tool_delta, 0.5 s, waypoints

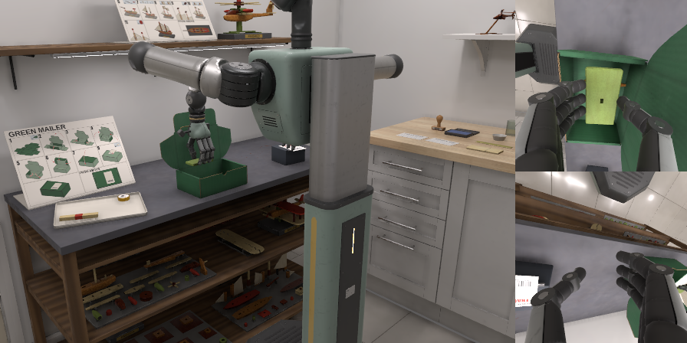R 139 487 1869, -37 93 -9, -41 -25 -88, 46, tips 0 -33 145, 23 31 147, 0 31 147, -23 31 147. L -233 492 1692, 0 100 0, -71 0 71, 46, tips 0 33 145, 23 -30 146, 0 -30 146, -23 -30 146. Base. Camera 1423, 0 31 95, 100 1 0

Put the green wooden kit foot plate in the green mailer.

R500500500500500500499t500500500i500500500m500500500r500500500 L404502511500500502485t500490498i500505499m500505499r500505499 B500500500
